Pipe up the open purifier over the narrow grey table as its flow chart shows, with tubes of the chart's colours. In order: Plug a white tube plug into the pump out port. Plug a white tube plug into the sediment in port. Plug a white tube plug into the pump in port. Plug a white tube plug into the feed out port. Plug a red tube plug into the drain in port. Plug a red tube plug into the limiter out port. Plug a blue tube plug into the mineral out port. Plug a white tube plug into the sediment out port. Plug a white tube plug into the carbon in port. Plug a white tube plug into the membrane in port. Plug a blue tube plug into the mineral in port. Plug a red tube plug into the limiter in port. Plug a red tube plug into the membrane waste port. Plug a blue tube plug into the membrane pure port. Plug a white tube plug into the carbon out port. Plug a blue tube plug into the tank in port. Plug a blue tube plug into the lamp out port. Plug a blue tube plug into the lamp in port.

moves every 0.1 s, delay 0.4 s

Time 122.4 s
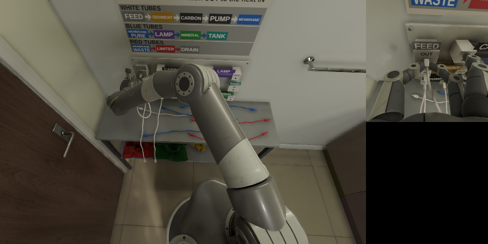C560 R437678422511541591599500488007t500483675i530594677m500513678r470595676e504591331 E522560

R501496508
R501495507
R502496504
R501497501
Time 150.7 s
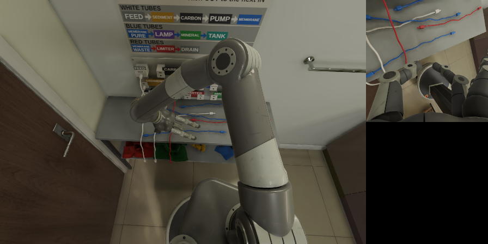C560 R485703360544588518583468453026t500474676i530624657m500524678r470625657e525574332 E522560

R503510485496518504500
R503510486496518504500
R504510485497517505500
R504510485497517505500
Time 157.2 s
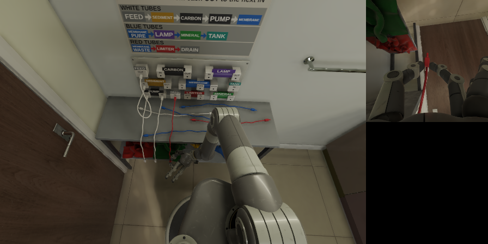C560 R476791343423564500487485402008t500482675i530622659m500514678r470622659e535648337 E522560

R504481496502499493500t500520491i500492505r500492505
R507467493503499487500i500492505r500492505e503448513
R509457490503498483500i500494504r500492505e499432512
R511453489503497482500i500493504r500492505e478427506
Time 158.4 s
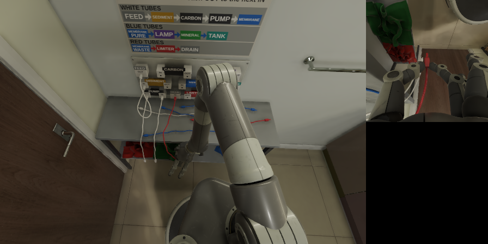C560 R485757337458591501493498400007t500483674i530601674m500514678r470596676e518596338 E522560

R509474510499488489500e556491504
R510472513500486488500e543493501
R509473512500486489500
R508475513501485489500
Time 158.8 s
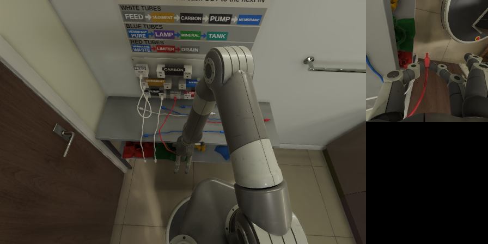C560 R491741338481598497509499400007t500483674i530597676m500514678r470594676e522578333 E522560

R507477513501484489500
R506479514502485490500
R505481514503485491500
R505483514503484492500
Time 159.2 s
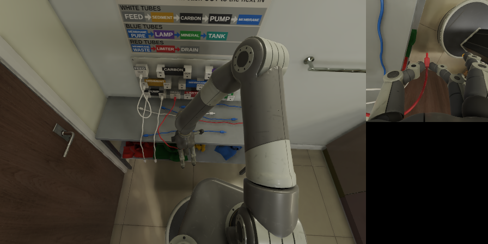C560 R495729343499600495530496405007t500483674i530596676m500514678r470594676e539573333 E522560

R503485515503483492500
R502487516504483493500
R501489516504483494500
R500492516505483494500
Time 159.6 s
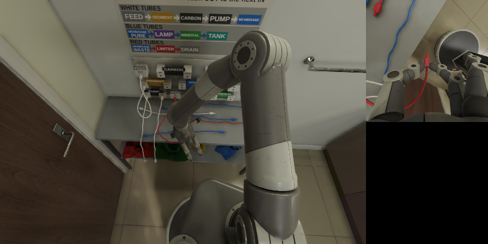C560 R499720349514599500551493414007t500483674i530596676m500514678r470594676e537568330 E522560

R499494518505483495500
R499495520505482496500
R500497522507483497500
R500499524508484497500
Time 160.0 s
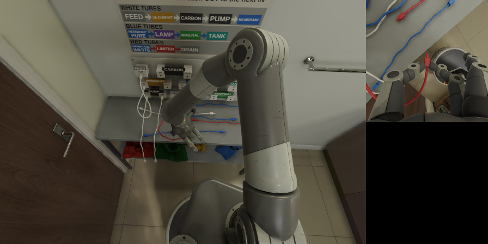C560 R500715356523597510571491430007t500483674i530596676m500514678r470594676e534565328 E522560

R499501526509484497500e497504502
R500503530510484498500
R502507534512485499500
R501510538513486500500
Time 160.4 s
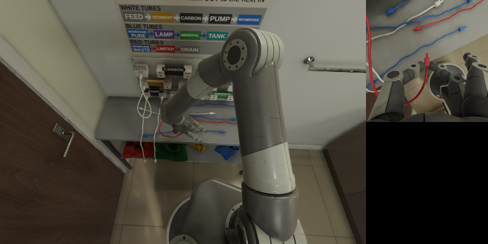C560 R500713366524594525587491451007t500483674i530596676m500514678r470594676e530564327 E522560

R501512542514488501500
R502513546513489501500e514528516
R503513550511491502500e516529516
R504512549508494502500e512527513
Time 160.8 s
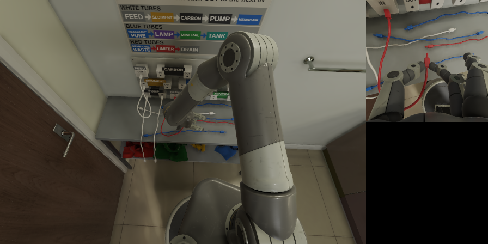C560 R500714378520588542595494469007t500483674i530596676m500514678r470594676e529567329 E522560

R503510540505497501500
R502507529502499501500
R501503518
R501501509
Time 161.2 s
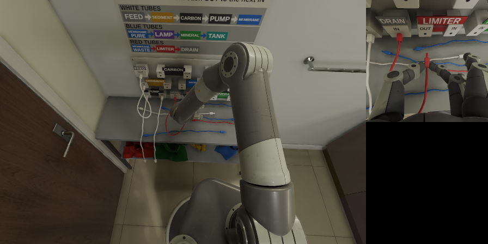C560 R500721402510579561599499486007t500483674i530596676m500514678r470594676e533578335 E522560

R500501503
hold
hold
hold
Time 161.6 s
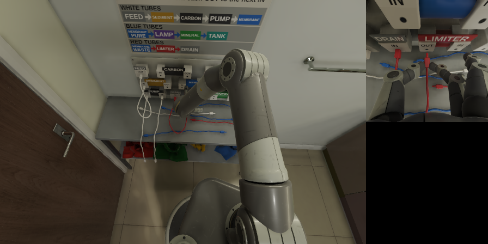C560 R501723413508577563599500488007t500484674i530596676m500514678r470594676e534584337 E522560

R501500502501499500500
R501501504
R501501505501499500500
R501500505
R501500505
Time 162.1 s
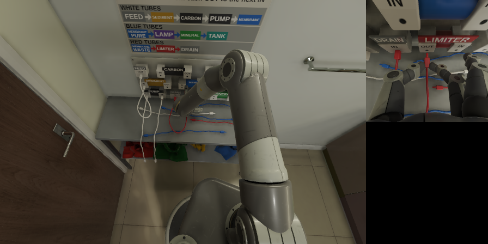C560 R501723414507577564599500488007t500484674i530596676m500514678r470594676e534585338 E522560

R500499505
R500499503
hold
hold
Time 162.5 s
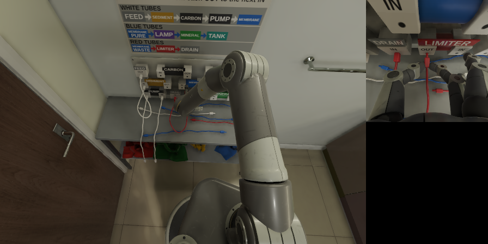C560 R501723416507576565599500490007t500484674i530596676m500514678r470594676e535586338 E522560

R501500501506500499500
R501500501513500499500
R500500501516500499500
R500499501516500499500
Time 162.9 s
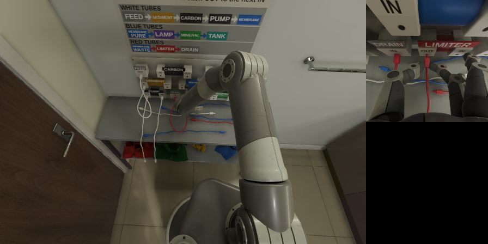C560 R501723417507576565599500490007t500484674i530596676m500514678r470594676e535586338 E522560

R500499501516500498500
R500500500516500498500
R500501500516500499500
R500501502515500499500
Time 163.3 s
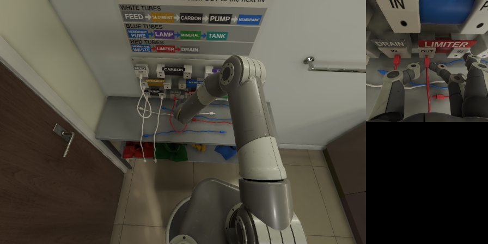C560 R502724417508566575599500489007t500484674i530596676m500514678r470594676e535591340 E522560

R499499504
R499498505
R500498508
R500499508
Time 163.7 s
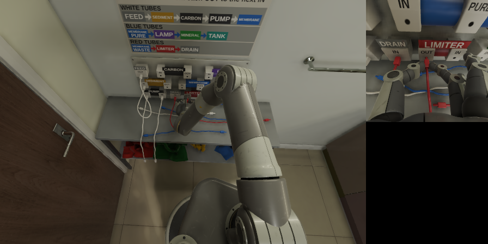C560 R502724417509547588599500489007t500484674i530596676m500514677r470594676e534601341 E522560

R500499508
R500500509
R500501509
R501501510
